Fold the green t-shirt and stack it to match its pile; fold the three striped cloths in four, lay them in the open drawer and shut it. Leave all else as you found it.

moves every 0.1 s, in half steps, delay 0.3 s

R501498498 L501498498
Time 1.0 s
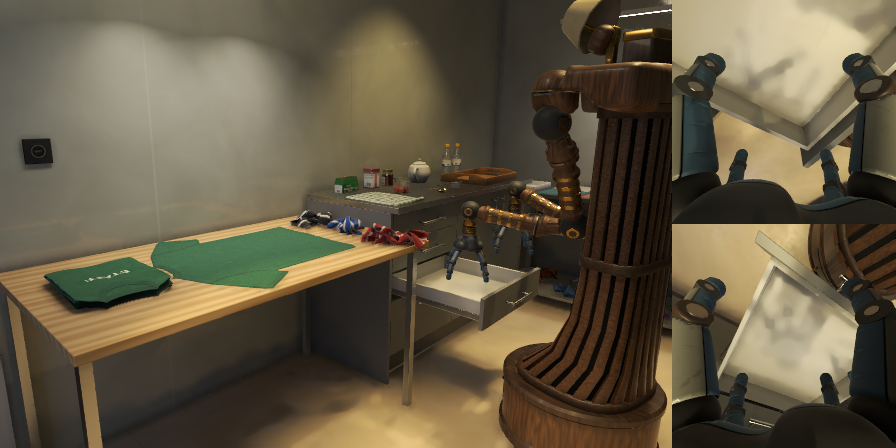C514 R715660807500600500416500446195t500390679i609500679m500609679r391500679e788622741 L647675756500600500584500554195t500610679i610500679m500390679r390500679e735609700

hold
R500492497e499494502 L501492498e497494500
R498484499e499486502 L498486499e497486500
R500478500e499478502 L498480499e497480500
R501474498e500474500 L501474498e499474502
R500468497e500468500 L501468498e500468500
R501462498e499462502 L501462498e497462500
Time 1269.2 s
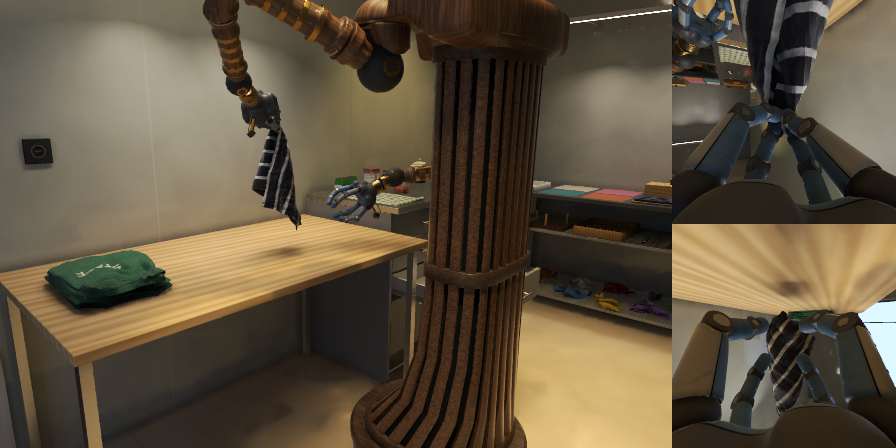C514 R501597718414544473492437423066t500457679i543500679m500543679r457500679e663545741 L442512693525547585423563488000t500507682i515499676m503489683r490499682e438421547

hold
hold
hold
hold
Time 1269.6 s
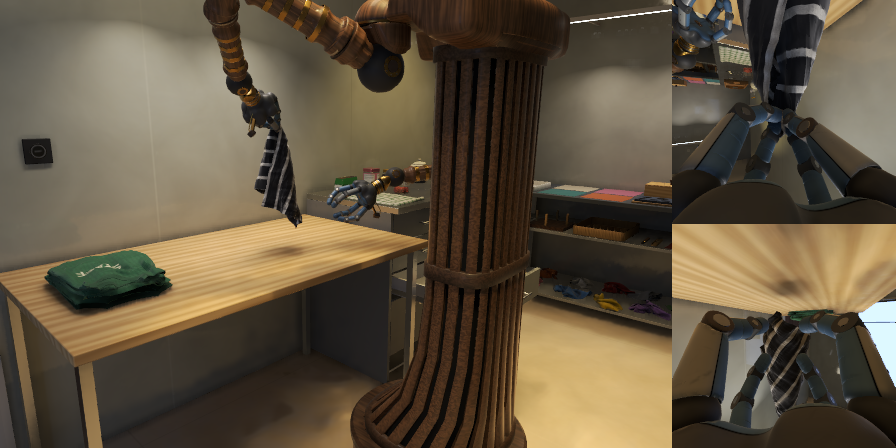C514 R501596717414544473492437423066t500457679i543500679m500543679r457500679e663545741 L443511693525547585423562488000t500507682i515499676m503489683r490499682e438421547

hold
hold
hold
hold
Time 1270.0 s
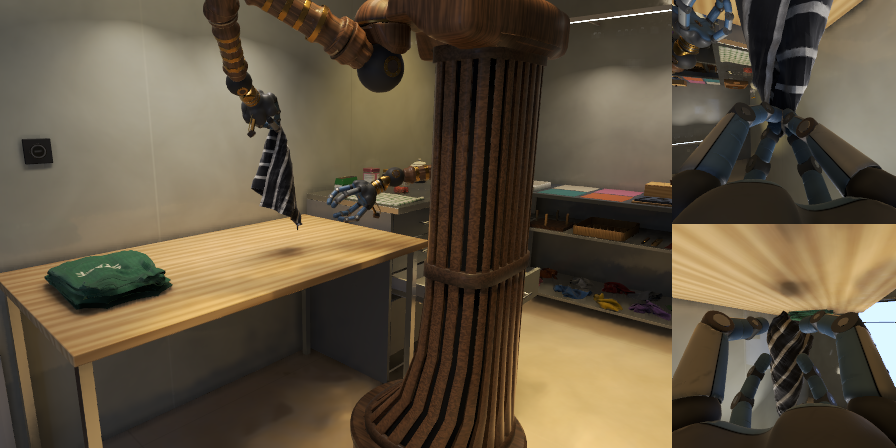C514 R501597718414544473492437423066t500457679i543500679m500543679r457500679e663545741 L442512693525547585423563488000t500507682i515499676m503489683r490499682e438421547

hold
hold
hold
hold
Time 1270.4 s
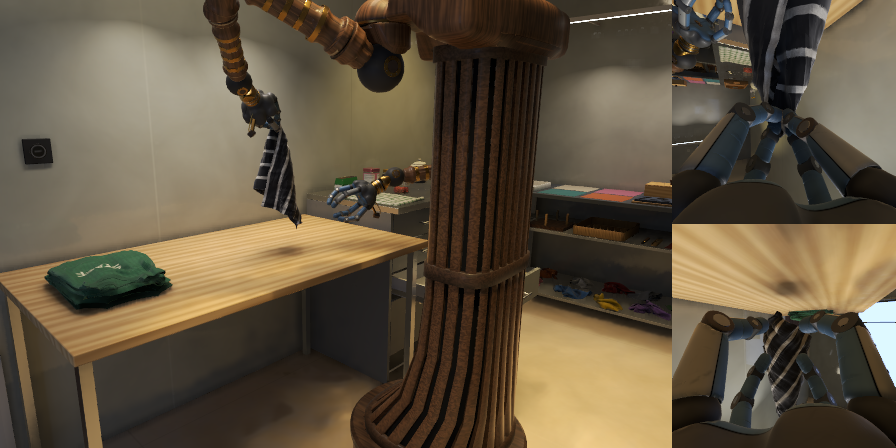C514 R501597718414544473492437423066t500457679i543500679m500543679r457500679e663545741 L442512693525547585423563488000t500507682i515499676m503489683r490499682e438421547

hold
hold
hold
hold
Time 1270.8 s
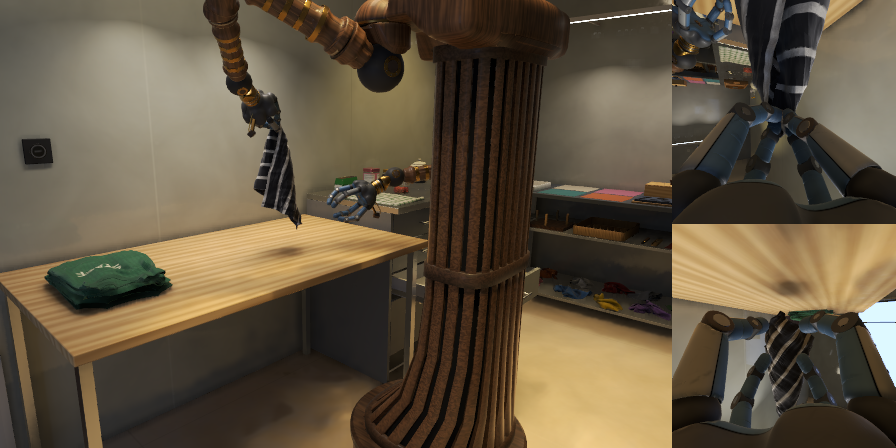C514 R501597718414544473492437423066t500457679i543500679m500543679r457500679e663545741 L442512693525547585423563488000t500507682i515499676m503489683r490499682e438421547

hold
hold
hold
hold
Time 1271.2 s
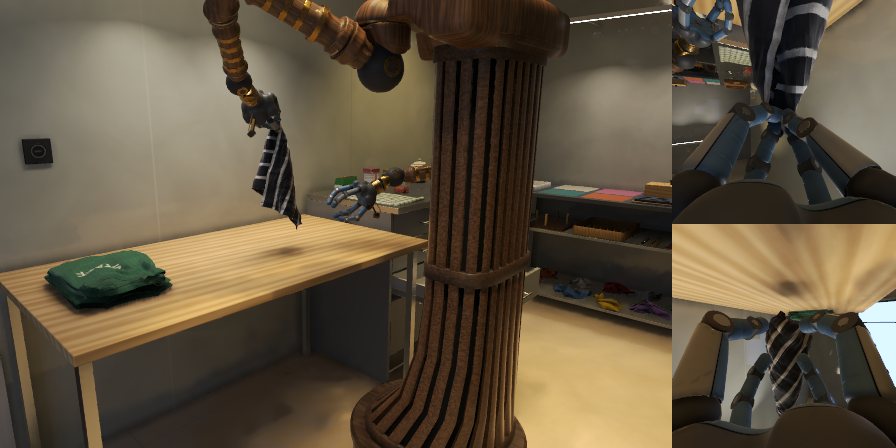C514 R501597718414544473492437423066t500457679i543500679m500543679r457500679e663545741 L442512693525547585423563488000t500507682i515499676m503489683r490499682e438421547

hold
hold
hold
hold
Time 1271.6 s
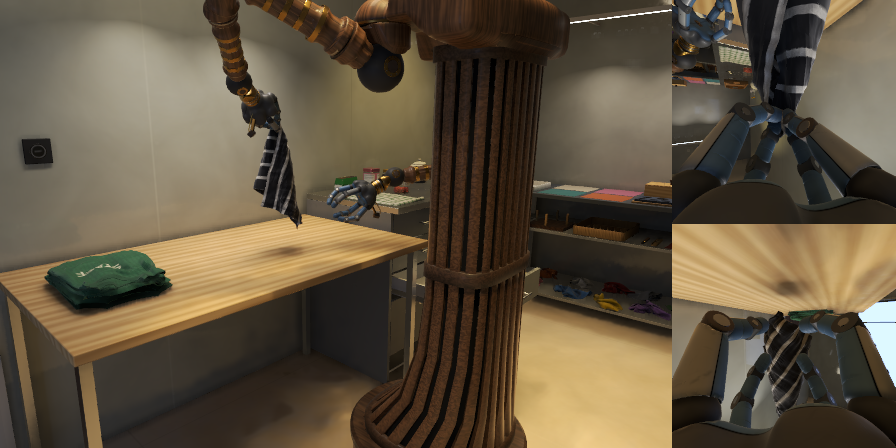C514 R501597718414544473492437423066t500457679i543500679m500543679r457500679e663545741 L442512693525547585423563488000t500507682i515499676m503489683r490499682e438421547

hold
hold
hold
L503498500500500503500
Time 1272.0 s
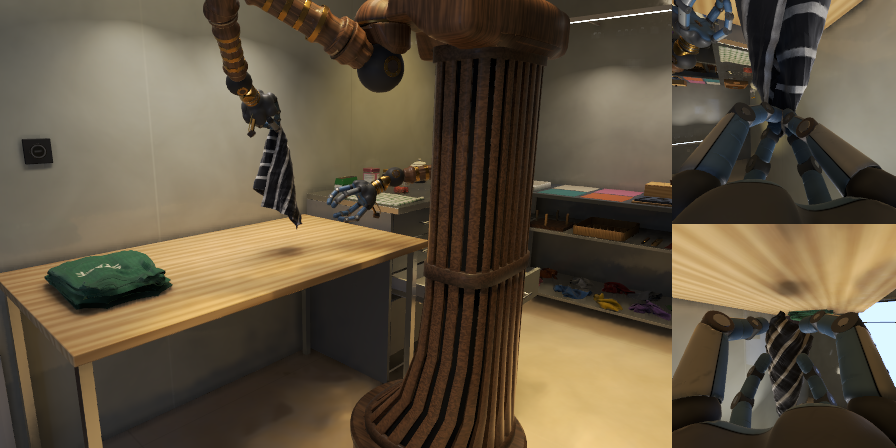C514 R501597718414544473492437423066t500457679i543500679m500543679r457500679e663545741 L442512693525547585423563488000t500507682i515499676m503489683r490499682e438421547

L501498498502504511500
L502498497505510521500
L502498497505514523500
L501498498505514523500
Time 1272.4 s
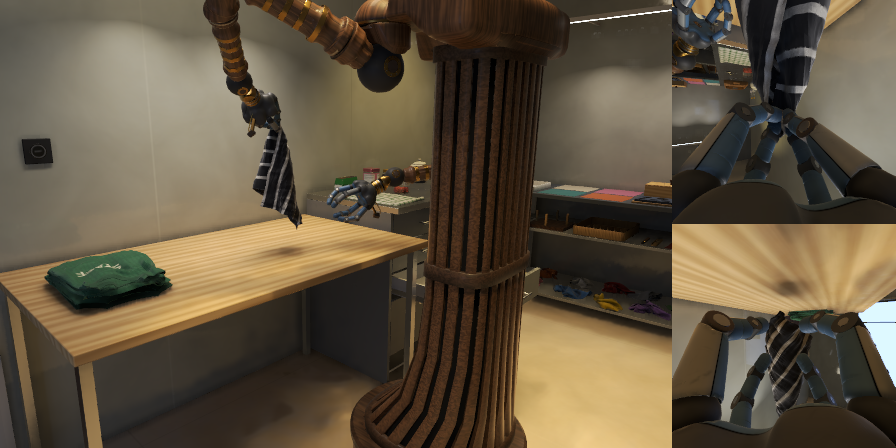C514 R501597718414544473492437423066t500457679i543500679m500543679r457500679e663545741 L442512693525547585421561489000t500507682i515499676m503489683r490499682e438421547

L503496500504514525500
L503496500504514525500
L502498497507514525500
L502500497507514525500
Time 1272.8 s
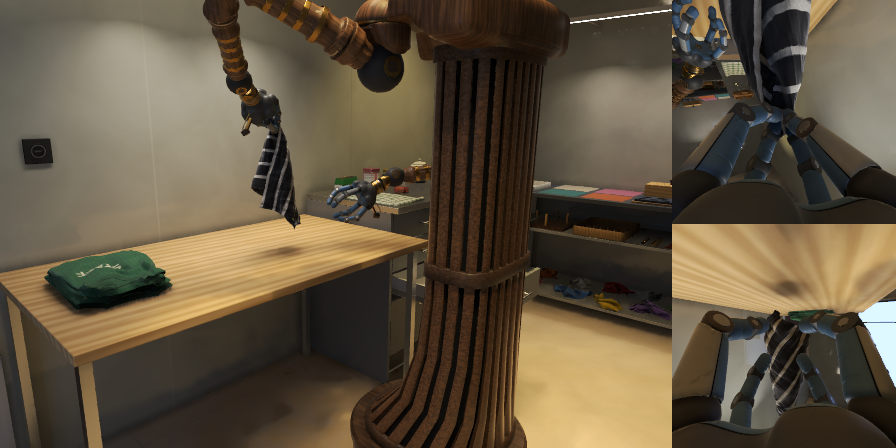C514 R501597718414544473492437423066t500457679i543500679m500543679r457500679e663545741 L442512693525548584412548498000t500507682i515499676m503489683r489499682e438422546

L501498498504514525500
L501498498504512525500
L501498498505512523500
L502498497505514523500
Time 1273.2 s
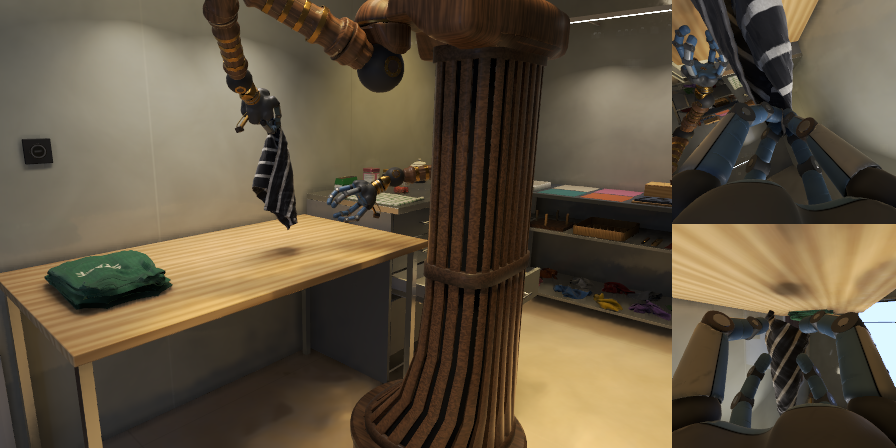C514 R501597718414544473492437423066t500457679i543500679m500543679r457500679e663545741 L442512693524550583405528511000t500507682i515499676m503489683r489499682e438423545

L502498497506514526500
L503498500506514526500
L503498500505514523500
L501498498505514523500
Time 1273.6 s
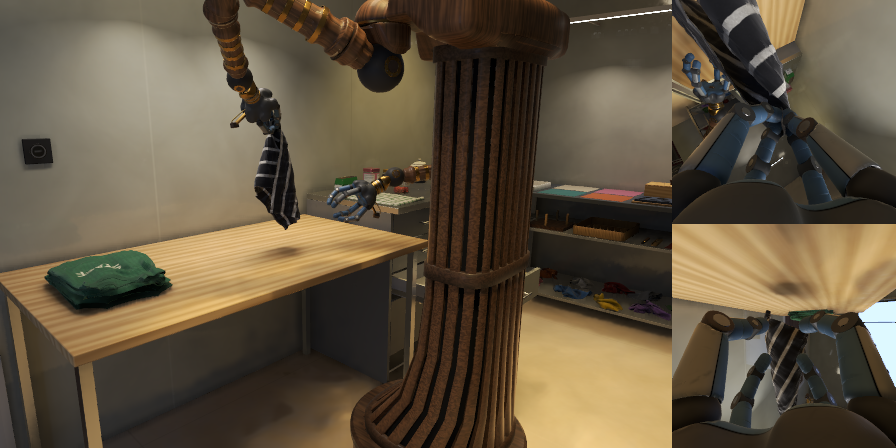C514 R501597718414544473492437423066t500457679i543500679m500543679r457500679e663545741 L442512692523551583403509522000t500507682i515499676m503490683r490499682e438423545

L502498497504514525500
L502498497504512525500
L502498497505512523500
L501498498507514525500
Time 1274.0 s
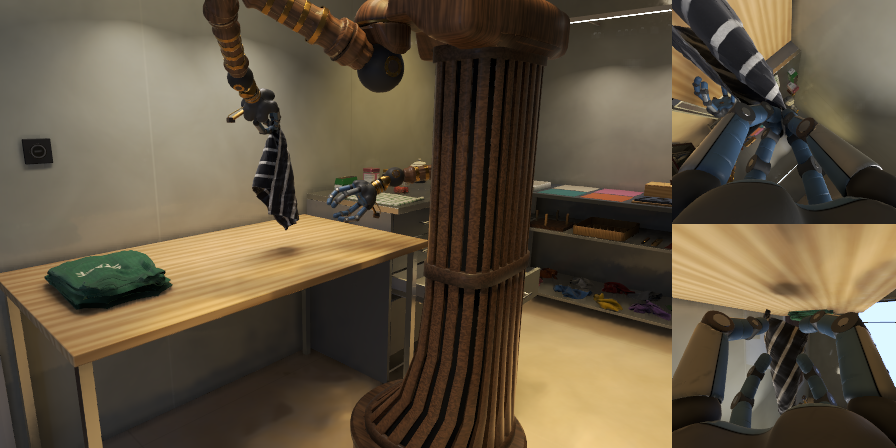C514 R501597718414544473492437423066t500457679i543500679m500543679r457500679e663545741 L441512692522552582406489533000t500507682i515499676m503490683r490499682e438424544

L501498498506516526500
L502498497504516525500
L502498497504516525500
L503498500506516526500
